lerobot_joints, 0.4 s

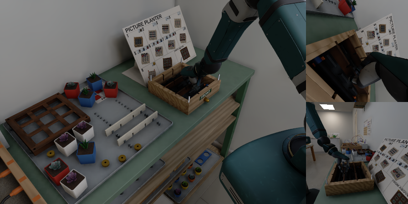R joints 1 53 103 -22 -33, 671 -19 59, 21 -33 -92, 91 41 6, 3, tips 22 33 124, 16 57 126, 6 45 62. Torso joints 701. Base. Camera -133 456 730, 72 -26 -65, -34 -94 -1
{"j1.pos": 1.2, "j2.pos": 52.9, "j3.pos": 103.3, "j4.pos": -21.6, "j5.pos": -32.8, "grip.pos": 3, "thumb_x.pos": 22.1, "thumb_y.pos": 33.2, "thumb_z.pos": 123.6, "index_x.pos": 16.3, "index_y.pos": 57.1, "index_z.pos": 125.7, "middle_x.pos": 6.3, "middle_y.pos": 45.2, "middle_z.pos": 62.4, "t1.pos": 701.3, "forward.pos": 0.0, "left.pos": 0.0, "turn_left.pos": 0.0}

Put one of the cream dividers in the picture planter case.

{"j1.pos": 1.2, "j2.pos": 52.9, "j3.pos": 103.3, "j4.pos": -21.6, "j5.pos": -32.8, "grip.pos": 13, "thumb_x.pos": 23.2, "thumb_y.pos": 25.0, "thumb_z.pos": 124.8, "index_x.pos": 17.8, "index_y.pos": 60.3, "index_z.pos": 125.6, "middle_x.pos": 6.2, "middle_y.pos": 45.1, "middle_z.pos": 62.2, "t1.pos": 701.3, "forward.pos": 0.0, "left.pos": 0.0, "turn_left.pos": 0.0}
